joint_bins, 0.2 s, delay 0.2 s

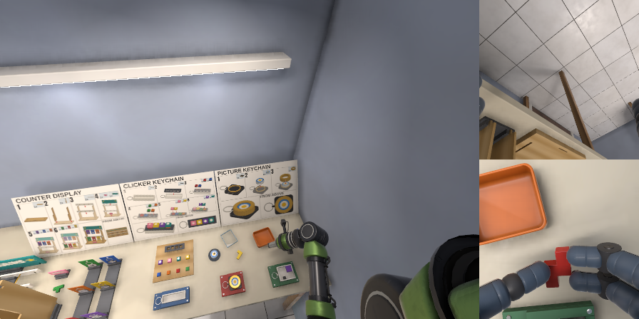R joints 20 -13 107 41 -92 65, 435 -263 885, 33 -4 -94, 1 -100 5, 13, tips 0 -16 129, 12 14 131, -12 15 131. L joints 75 -20 125 -42 -69 -110, 93 581 977, 1 34 -94, -74 63 22, 126, tips 0 75 145, 12 -74 147, -12 -74 147. Torso joints 741. Base. Camera 113 -15 1751, 71 -13 -69, -18 -98 0

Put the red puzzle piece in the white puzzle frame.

127 132 119 125 107 146 0 128 128 128 128 128 128 128 128 128 128 128 128 128 128 128 255 128 128 128 128 128 128 128 128 128 128 128 128 128
